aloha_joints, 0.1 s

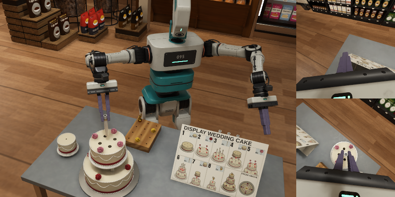R joints 115 64 -87 68 88 -93 7, 560 -514 1188, 41 -1 -91, -5 -100 -1, 15. L joints 109 28 -106 63 84 -53 39, 761 204 1132, 70 -6 -71, -6 -100 3, 0. Torso joints 393. Base. Camera 1504 -615 1979, -77 24 -59, 27 96 4
[1.902, 0.485, -1.856, 1.105, 1.459, -0.921, 0.676, 0.00, 2.013, 1.123, -1.523, 1.194, 1.544, -1.631, 0.121, 0.12, 0.393, 0.000, 0.000, 0.000]

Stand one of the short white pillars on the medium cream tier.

[1.902, 0.486, -1.856, 1.106, 1.459, -0.922, 0.676, 0.00, 1.984, 1.101, -1.519, 1.084, 1.511, -1.594, 0.078, 0.06, 0.393, 0.000, 0.000, 0.000]
